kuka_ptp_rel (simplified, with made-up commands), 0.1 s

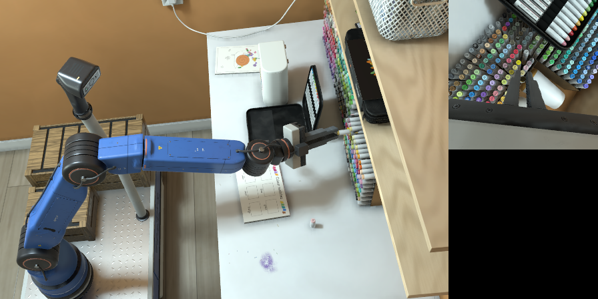R joints -91 29 78 -84 -22 143, 147 971 174, -39 89 -22, -47 2 88, 13. Camera 1150 712 1544, -58 -5 -81, 6 99 -10

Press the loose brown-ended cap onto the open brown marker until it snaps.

PTP_REL {A1 0.04, A2 0.74, A3 -0.87, A4 -0.33, A5 -0.02, A6 0.35}
GRIP(6.7)
